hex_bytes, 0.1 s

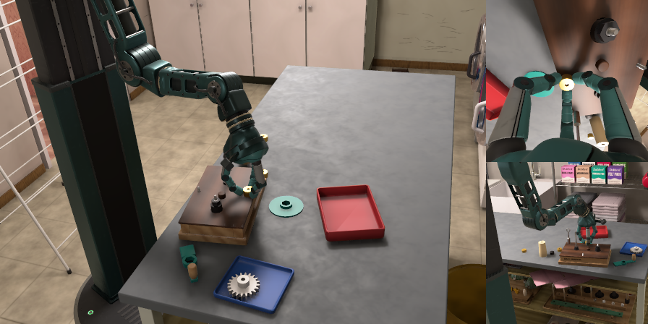R -37 679 988, -2 100 0, -57 -1 82, 21, tips 0 -19 151, 16 9 151, -16 9 151. Base. Camera 747, -4 52 85, 100 7 0

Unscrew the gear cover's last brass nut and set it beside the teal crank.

8018017E78038057F1F5B800800800800800800800800800800800800
